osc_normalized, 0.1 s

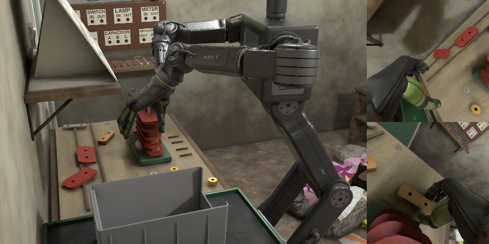R 428 -66 31, 0 -1 -100, 18 -98 1, 44, tips 15 17 124, 21 77 126, 4 76 125, -12 77 122, -28 79 109. L 472 291 185, -1 0 -100, -100 0 1, 78, tips 15 0 124, 21 -93 126, 4 -93 125, -13 -94 122, -27 -93 108. Base. Camera 493 1281 630, -12 -91 -40, -99 13 -1

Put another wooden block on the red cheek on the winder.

[0.000, 0.000, 0.000, 0.000, 0.000, 0.000, 0.22, 0.002, 0.036, 0.000, 0.000, -0.036, 0.000, 0.000, -0.036, 0.000, 0.001, -0.039, 0.000, -0.003, -0.037, 0.000, 0.000, 0.000, 0.000, 0.000, 0.000, 0.000, -0.64, 0.000, 0.000, 0.000, 0.000, 0.000, 0.000, 0.000, 0.000, 0.000, 0.000, 0.000, 0.000, 0.000, 0.000, 0.000, 0.000, 0.000, 0.000]
